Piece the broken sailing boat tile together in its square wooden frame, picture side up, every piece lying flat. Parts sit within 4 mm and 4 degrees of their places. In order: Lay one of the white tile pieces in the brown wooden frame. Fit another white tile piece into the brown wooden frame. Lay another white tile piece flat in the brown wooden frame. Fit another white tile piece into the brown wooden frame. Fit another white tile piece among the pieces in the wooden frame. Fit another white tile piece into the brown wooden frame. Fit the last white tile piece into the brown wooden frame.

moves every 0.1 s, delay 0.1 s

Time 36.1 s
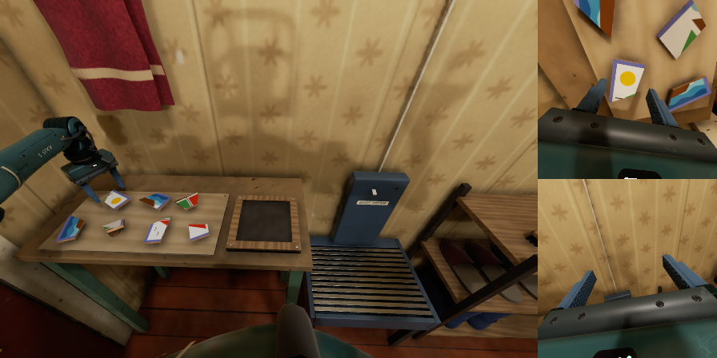C540 R614507304521507597597491479110e628572233 L373614368500600500451500413066e389555295 E506540

hold
L500504501
L500508502
L501514503500500501500
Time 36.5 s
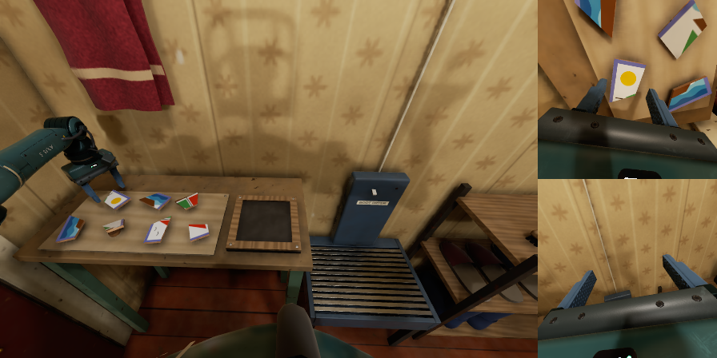C540 R614507304521507597597491479110e628572233 L373614369500600500452500412066e390555296 E506540

L501517502
L500516501
L499512500
hold
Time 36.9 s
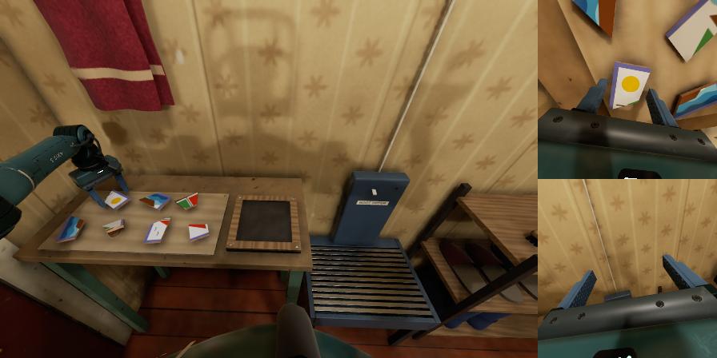C540 R614507304521507597597491479110e628572233 L373621370499600500452500412066e393558297 E506540

hold
L500500501
hold
hold
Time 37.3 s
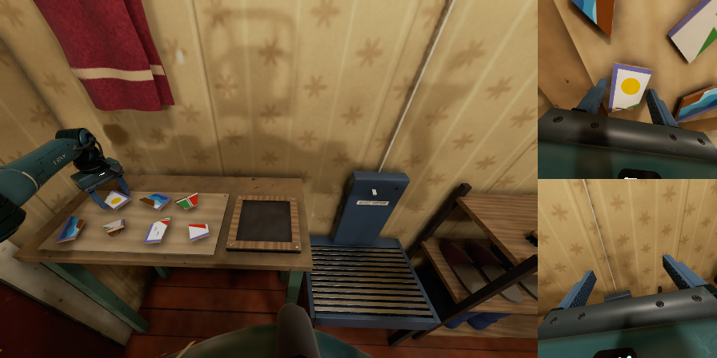C540 R614507304521507597597491479110e628572233 L373622370499600500452500412066e393558298 E506540

L500500500500500500480
hold
hold
hold
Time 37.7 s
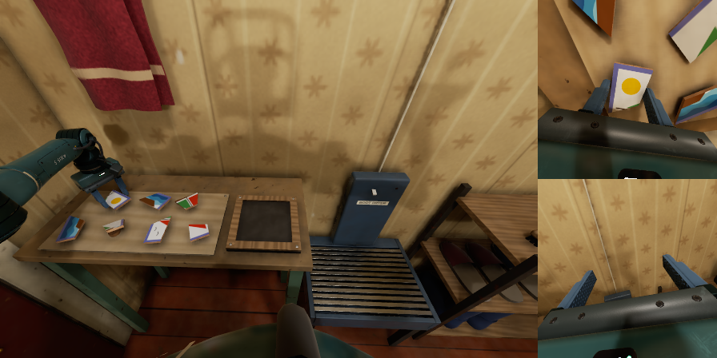C540 R614507304521507597597491479110e628572233 L373622370499600500452500412053e393558298 E506540

hold
L500500500500500500492
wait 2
L504494500
L510488499
L523484498500498500500
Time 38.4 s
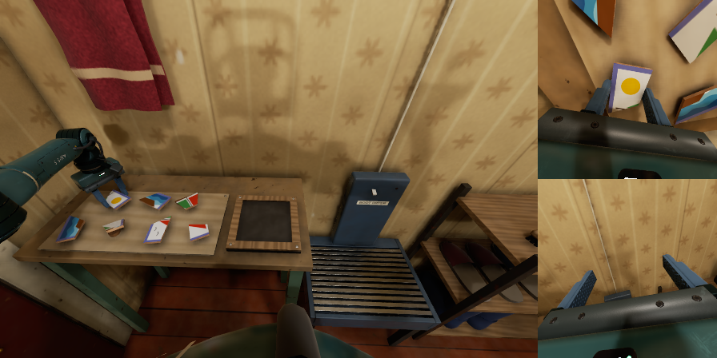C540 R614507304521507597597491479110e628572233 L374621370499600500452500412052e393558297 E506540

L537484498500497500500
L548486498500496500500
L553489497500496499500
L556492496499495499500
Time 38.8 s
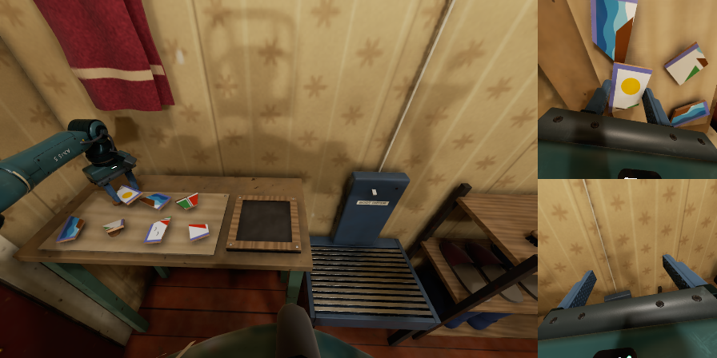C540 R614507304521507597597491479110e628572233 L388615369499600500455500411052e389557294 E506540

L556493497499495499500e506499506
L556495497500495500500
L556496497500495500500
L556497497500494499500
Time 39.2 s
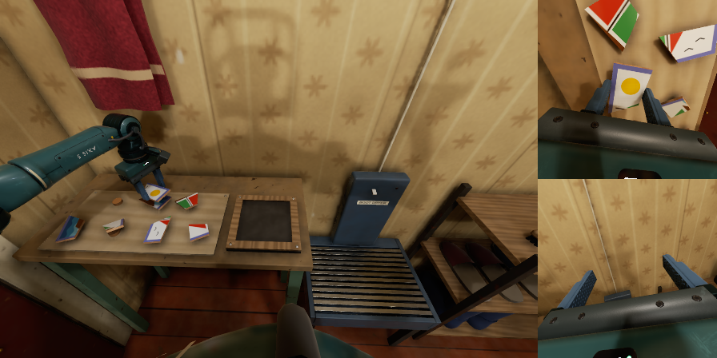C540 R614507304521507597597491479110e628571233 L412612368499600500462500408052e391557296 E506540

L557498498500494499500
L557499497499495500500
L556499497499495500500
L556499497500495500500
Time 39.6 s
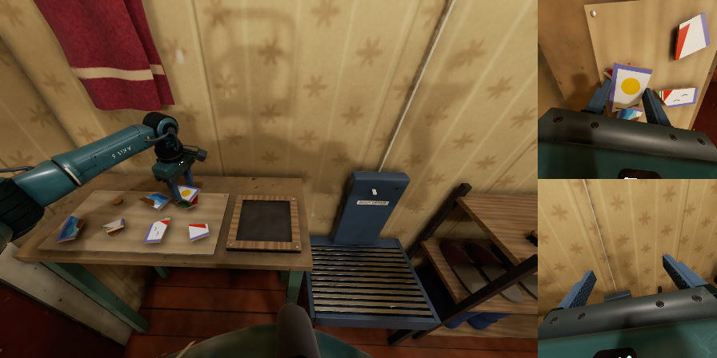C540 R614507304521507597597491479110e628571233 L437611367499600500469500405052e399559302 E506540

L556500497500494499500
L556501497500494499500
L556502498500495500500
L556502498500495500500
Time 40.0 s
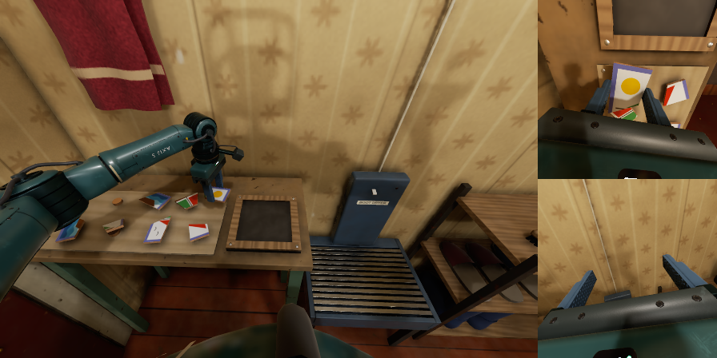C540 R614507304521507597597491479110e628571233 L461611366500600500478500403052e412561309 E506540

L556503497500494500500
L556505497500494500500
L556506497500495499500
L552507497501495499500
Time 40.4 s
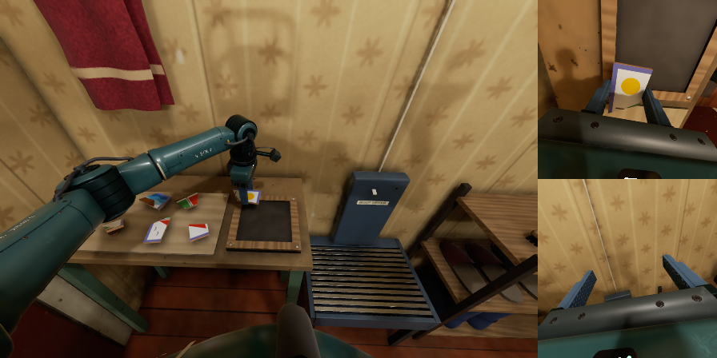C540 R614507304521507597597491479110e628571233 L485613365499600499486499401052e430562314 E506540

L545509498501495500500
L531510499500497500500
L518508499
L507505499
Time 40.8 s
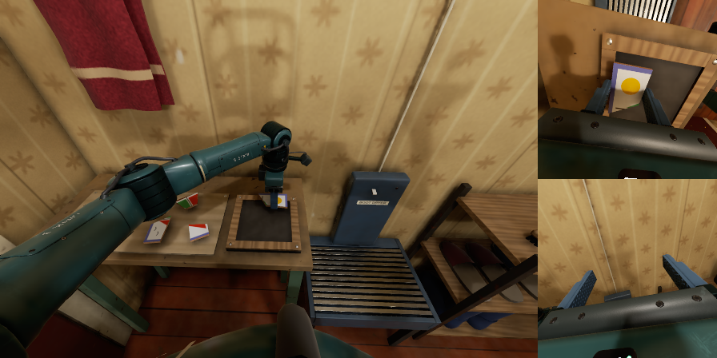C540 R614507304521507597597491479110e628571233 L504616364499600500492500400052e447562315 E506540

hold
L500500500500499500500
hold
hold
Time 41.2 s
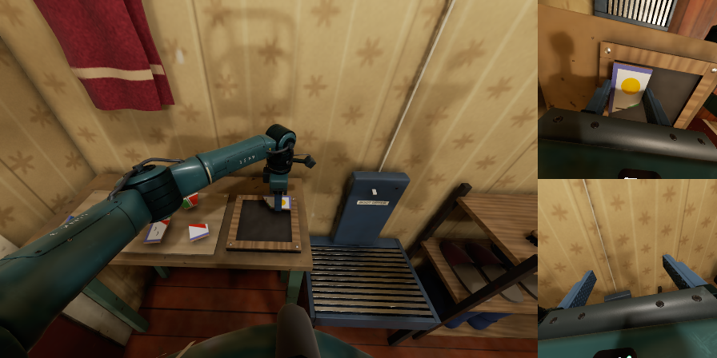C540 R614507304521507597597491479110e628571233 L506618364500600500493500400052e449563315 E506540

L499502500
L499504500501500500500
L498507500
L498509500501501501500
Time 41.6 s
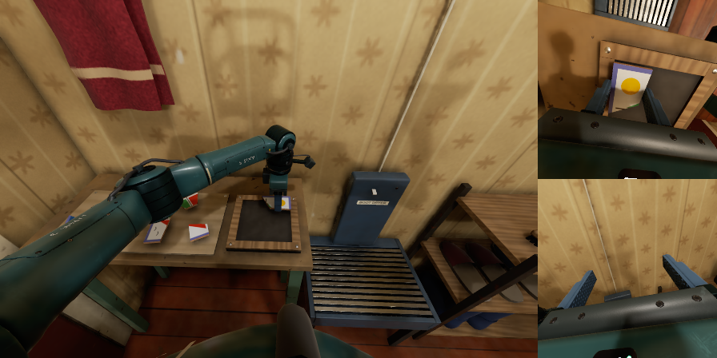C540 R614507304521507597597491479110e628571233 L506618364500600500493500400052e448563315 E506540

L499510500
L501508500501500500500
L501504501
L501501501
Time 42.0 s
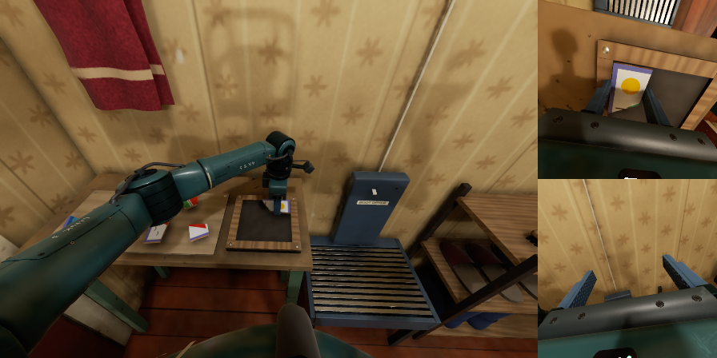C540 R614507304521507597597491479110e628571233 L505622364499600502492502400052e448565314 E506540

hold
hold
hold
L500500501500500500510
L500500501500500500503
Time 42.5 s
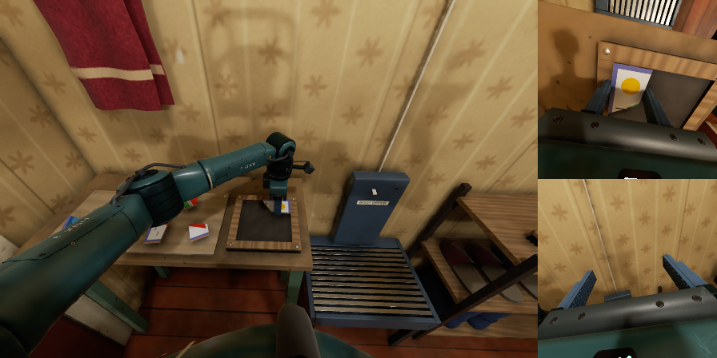C540 R614507304521507597597491479110e628571233 L505623364499600502493502400052e449565314 E506540

hold
hold
hold
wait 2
L497494499500500500504
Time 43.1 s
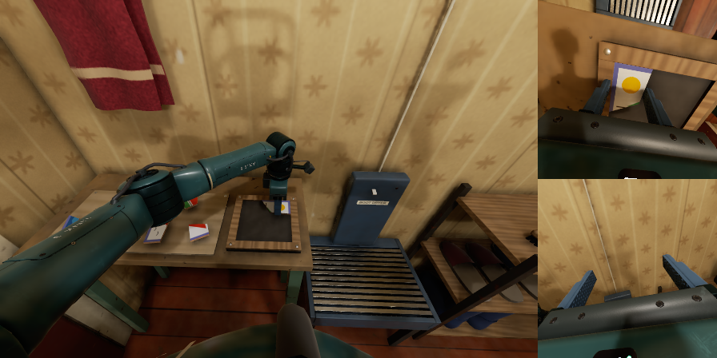C540 R614507304521507597597491479110e628571233 L505623364499600502493502400055e449565314 E506540

L493488498500498500500
L481484495500492497500
L469483490499485494500e453507496
L457485487500478492500
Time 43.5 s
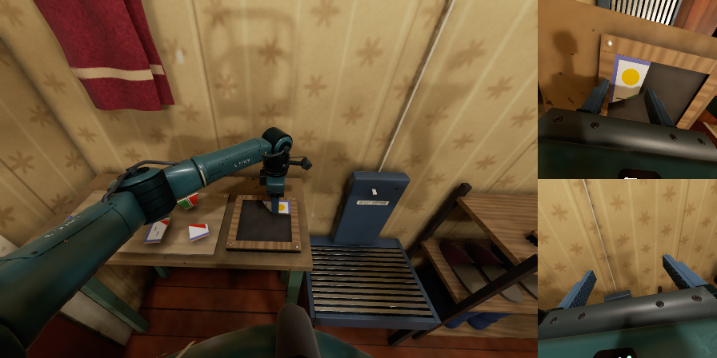C540 R614507304521507597597491479110e628571233 L502618363501600502498502400059e443564315 E506540

L452487487501474490500
L450490487502472489500
L450493487503470489500
L450495487505470490500
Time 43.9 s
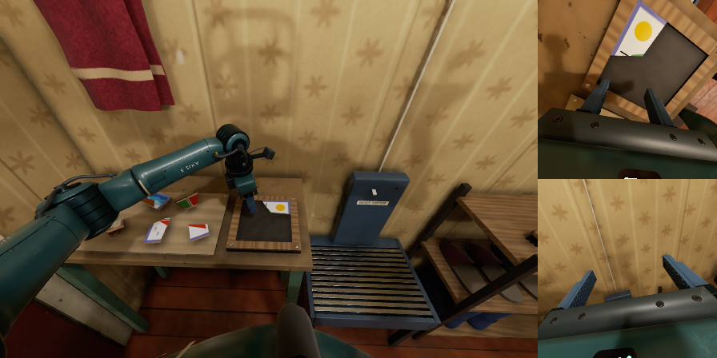C540 R614507304521507597597491479110e628572233 L482613358514599507533502406059e416569308 E506540

L450496488506470491500
L450497489507470491500
L450498489507470492500
L450499489508470493500
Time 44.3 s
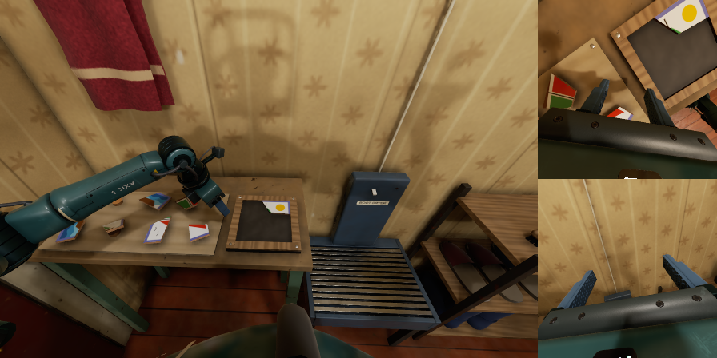C540 R614507304521507597597491479110e628572233 L464611353521595522567502426059e391570291 E506540

L449500489509470494500
L449502489510470496500
L449503490511471497500
L452505490510473498500
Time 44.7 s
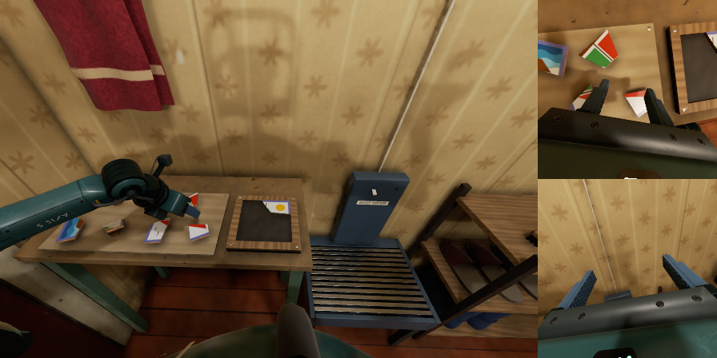C540 R614507304521507597597491479110e628572233 L442611348516589543593501463059e375563272 E506540

L457507491509475499500
L470508494506482500500
L483508496504490500500
L493505498
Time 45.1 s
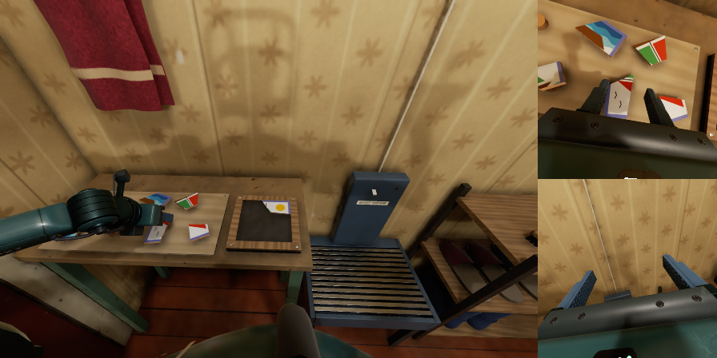C540 R614507304521507597597491479110e628572233 L421614344497580560600501502059e369555260 E506540

L498502499
hold
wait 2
L500503501
L499506501
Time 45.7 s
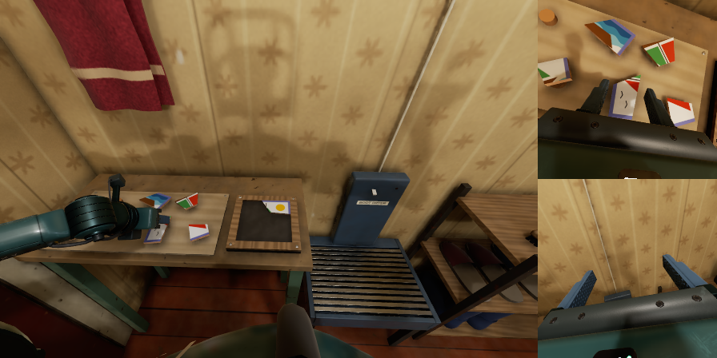C540 R614507304521507597597491479110e628572233 L419615343496579561600501506059e369555259 E506540

L499510500499499499500
L500513500
L500512500
L500508500
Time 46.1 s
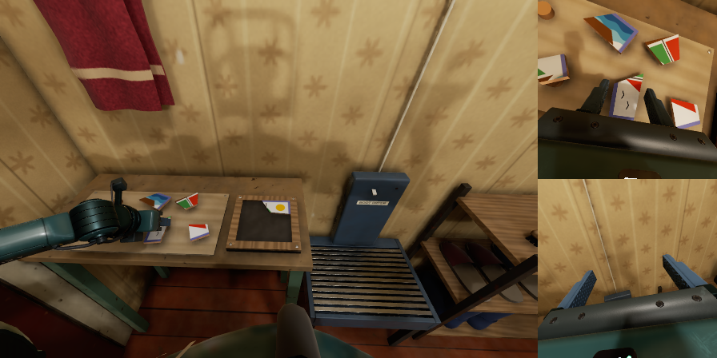C540 R614507304521507597597491479110e628572233 L419619343496580560600500507059e369556260 E506540

L500504500
hold
hold
hold
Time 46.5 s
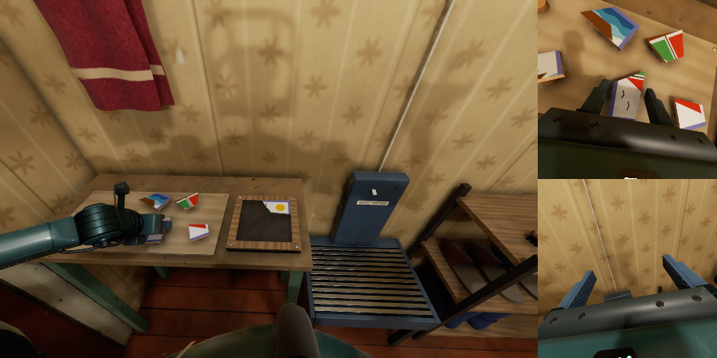C540 R614507304521507597597491479110e628572233 L419621343496580560600500507059e369558260 E506540

L500500500500500500478
hold
hold
hold
hold
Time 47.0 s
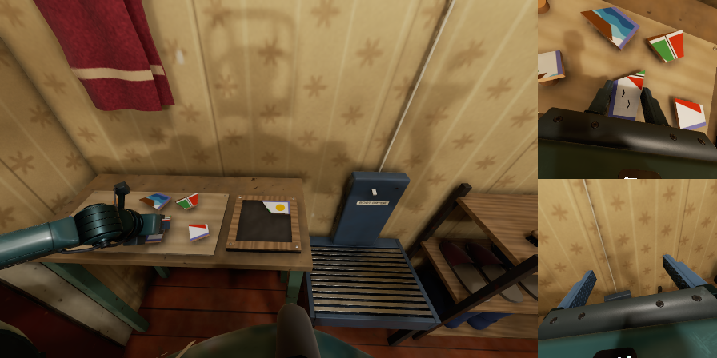C540 R614507304521507597597491479110e628572233 L419621343496580560600500507046e369558260 E506540

hold
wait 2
L502494501500501500500
L507487503500503500500
L520481508500511500500
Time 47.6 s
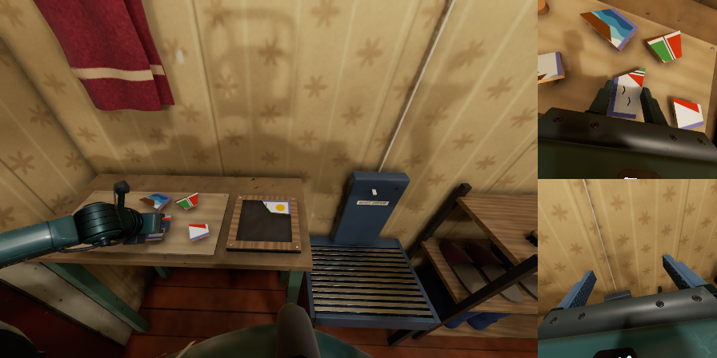C540 R614507304521507597597491479110e628572233 L420620344496580560600500505045e369557260 E506540

L535480513500520500500
L545484516500527500500
L548489517501531500500
L549493516501533499500
